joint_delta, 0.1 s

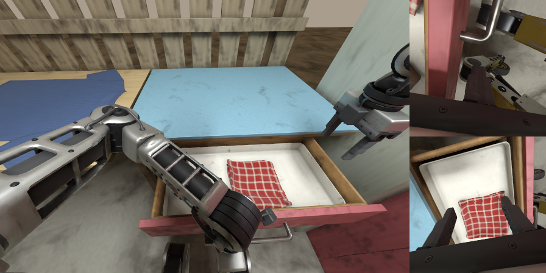R joints 114 73 -107 114 -81 92 124, 384 -330 224, 0 0 -100, -99 -11 0, 70. L joints 74 1 -105 124 -112 86 42, 180 -37 62, 0 0 -100, -99 -11 0, 0. Torso joints 286. Base. Head 3 46. Camera 120 4 502, 69 4 -72, 5 -100 0

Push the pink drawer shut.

L510509501496496500488500
